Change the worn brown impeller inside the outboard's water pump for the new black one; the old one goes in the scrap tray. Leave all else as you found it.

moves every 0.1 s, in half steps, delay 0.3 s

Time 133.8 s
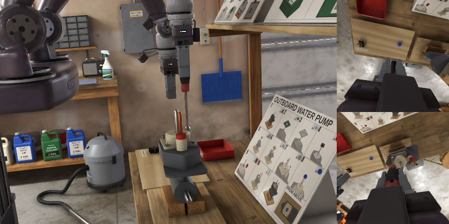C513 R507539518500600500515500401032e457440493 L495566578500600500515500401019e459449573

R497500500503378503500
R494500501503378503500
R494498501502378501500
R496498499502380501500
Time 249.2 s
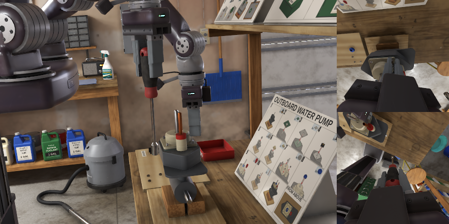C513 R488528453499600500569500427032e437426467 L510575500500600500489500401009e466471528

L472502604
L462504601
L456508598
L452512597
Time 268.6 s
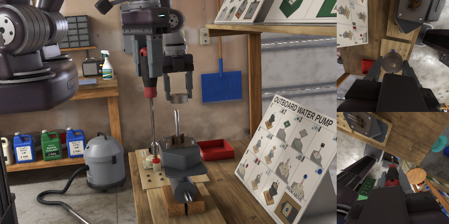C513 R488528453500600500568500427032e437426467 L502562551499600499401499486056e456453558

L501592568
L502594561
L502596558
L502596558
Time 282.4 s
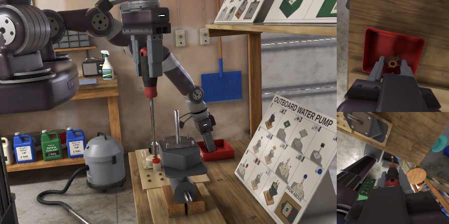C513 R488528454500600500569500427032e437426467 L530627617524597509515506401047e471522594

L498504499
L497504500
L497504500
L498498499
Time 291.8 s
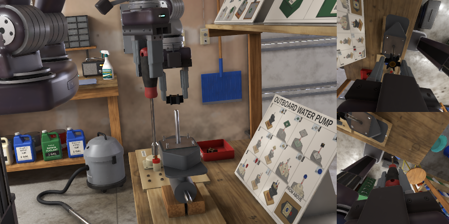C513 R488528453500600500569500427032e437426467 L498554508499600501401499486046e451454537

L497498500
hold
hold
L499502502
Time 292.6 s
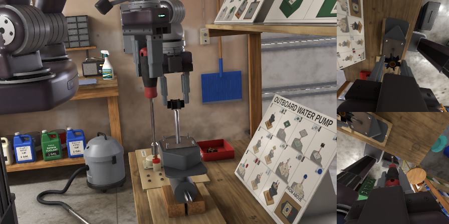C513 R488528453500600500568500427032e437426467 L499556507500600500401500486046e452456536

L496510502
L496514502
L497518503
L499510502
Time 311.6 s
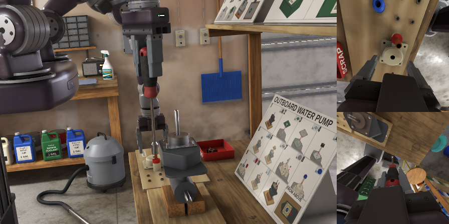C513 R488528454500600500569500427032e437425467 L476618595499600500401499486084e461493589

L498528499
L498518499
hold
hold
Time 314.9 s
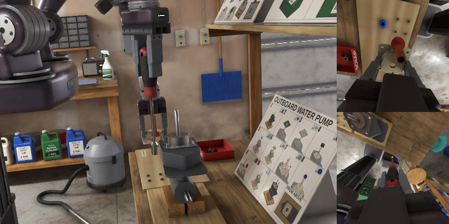C513 R488528454499600500568500427032e437426467 L479598584500600501401500486066e458475579

L514410435
L517414431
L518420424
L520430415
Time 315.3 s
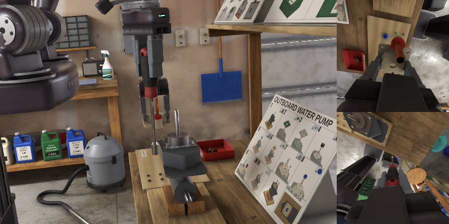C513 R488528453499600500568500427032e437426467 L482580571500600501401500487066e452460569

L522438410
L523450405
L524460401
L526470398
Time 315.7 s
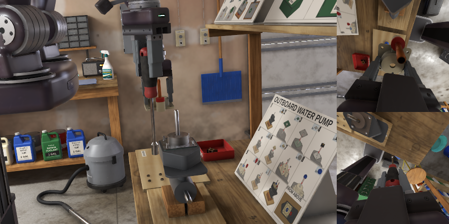C513 R488528453499600500568500427032e437426467 L486564556500600501401500486066e446450560

L526478398
L526482395
L526484395
L523492405
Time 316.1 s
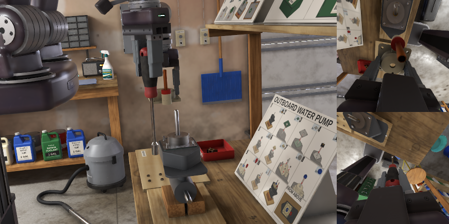C513 R488528453500600500568500427032e437426467 L491555535499600501401499486066e446448551

L517506421
L512526448
L506540474497500497500
L499536492
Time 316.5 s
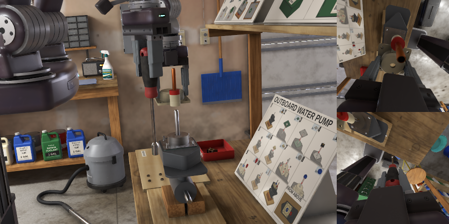C513 R488528453500600500569500427032e437426467 L497552514499600501401499486066e449453540

L497524497
L497510500
hold
hold
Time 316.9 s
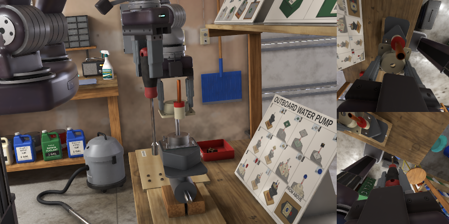C513 R488528453500600500569500427032e437426467 L499559507499600500401500486066e453459535

hold
hold
L497498503
L496498505
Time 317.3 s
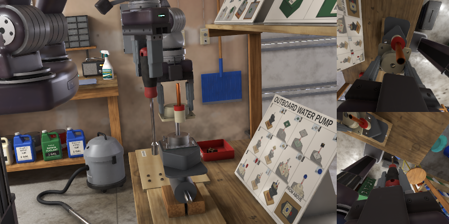C513 R488528453500600500569500427032e437426467 L499561506500600500401500486066e453460535

hold
hold
hold
L497500503
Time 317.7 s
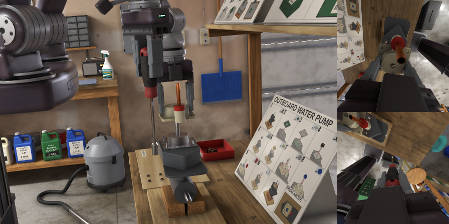C513 R488528453499600500568500427032e437426467 L499561507500600500401500486066e453460535

L498504506
L496508505
L497508503
L496508502
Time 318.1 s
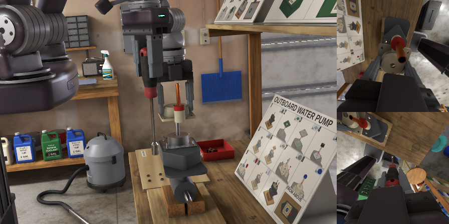C513 R488528453500600500569500427032e437426467 L499561507500600500401500486066e453460535

L496508502
L496506502
hold
hold
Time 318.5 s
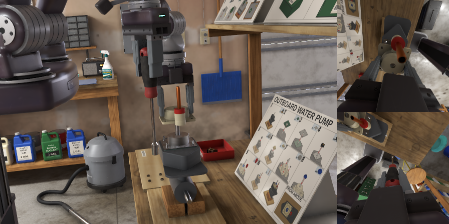C513 R488528453500600500569500427032e437426467 L499563507500600500401500486066e454461535

L497498503
hold
L497508503
L497526500
L497538500
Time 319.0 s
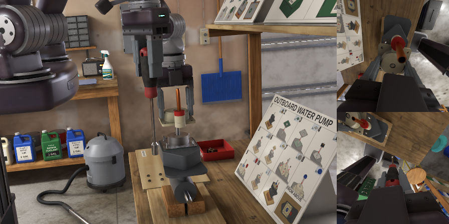C513 R488528453500600500569500427032e437426467 L499564507500600500401500486066e454462535

L497540503
L497528503
hold
L497500500
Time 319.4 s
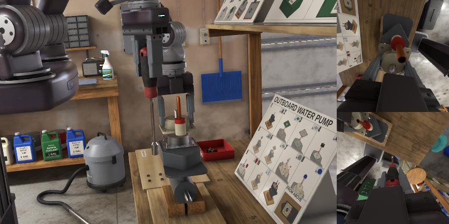C513 R488528453500600500568500427032e437426467 L499571507499600500401499486066e456465534

hold
hold
L497498503
L497504503
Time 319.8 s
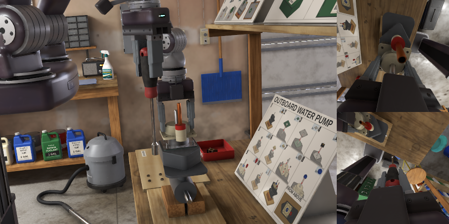C513 R488528453500600500569500427032e437426467 L499574507500600500401500486066e457467533

L497508503
L497508500
L497510500
L497514503
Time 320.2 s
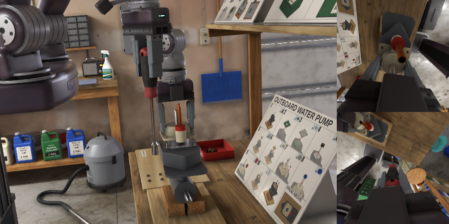C513 R488528453500600500568500427032e437426467 L499574507500600500401500486066e457468533

L497514503
L496510505
L496508505
L496510505
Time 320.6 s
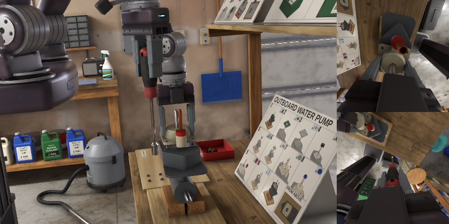C513 R488528453500600500569500427032e437426467 L499577507500600500401500486066e457469533

L496510505
L496508505
L497508503
L496506502
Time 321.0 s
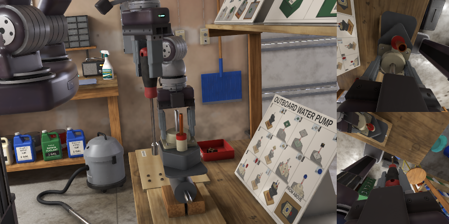C513 R488528453500600500568500427032e437426467 L499579507500600500401500486066e458471533

hold
hold
L496500502500500500518
L496498502
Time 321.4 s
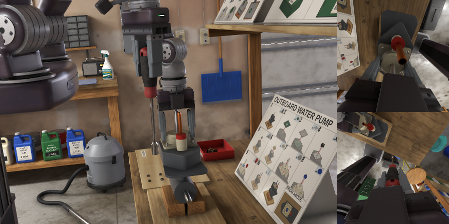C513 R488528453500600500569500427032e437426467 L499580507500600500401500486066e458472532

hold
hold
hold
hold
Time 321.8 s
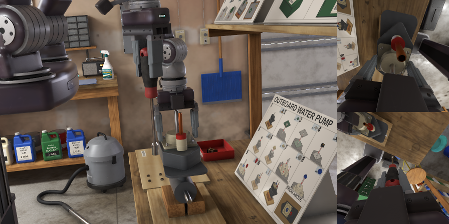C513 R488528453499600500568500427032e437426467 L499580507500600499401500486084e458472532

hold
hold
L499476502
L496452505
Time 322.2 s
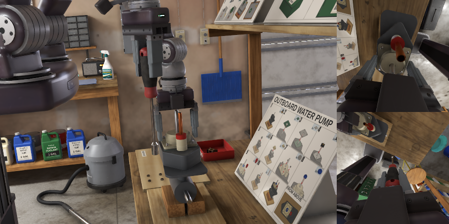C513 R488528453500600500568500427032e437426467 L499580507500600500401500486084e458472532

L495442519
L490448541
L485466573502496501500
L480490597502492501460
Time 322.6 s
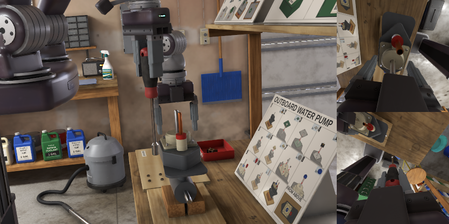C513 R488528453499600500569500427032e437426467 L499574508500600499401500486084e457468533

L476504609500478500460
L473514609500464500460
L471522608502452501465
L469530601502444501500
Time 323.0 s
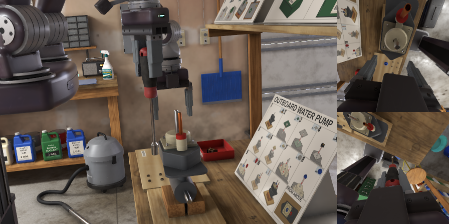C513 R488528453500600500569500427032e437426467 L496568523500600499402500482070e454460541

L471546590502438501500
L475564578503434500500
L480586556503434500500
L485598534501438498500
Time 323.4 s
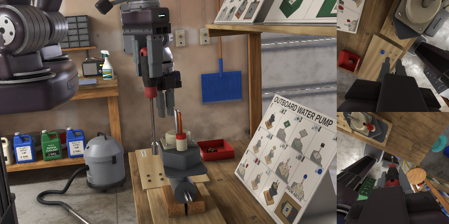C513 R488528453500600500568500427032e437426467 L490574545500600499414499448019e454458553

L487606523500440500500
L489606517501440498500
L489604514501442498500
L488602511500446497500
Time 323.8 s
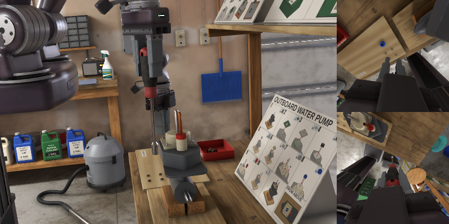C513 R488528453500600500568500427032e437426467 L487592555500600500446499416019e460468558

L491586508500464497500
L496566505500480497500
L497544503
L497524500
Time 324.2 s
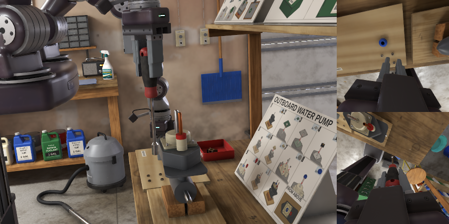C513 R488528453500600500569500427032e437426467 L485614557499600500483500401019e466487559

L497512500
hold
hold
hold
